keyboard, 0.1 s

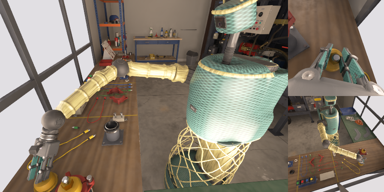R -432 571 320, -20 80 -57, -94 0 33, 31. Base. Camera 651, 0 51 86, 100 -1 0

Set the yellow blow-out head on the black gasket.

> d8 r12 w9 x12
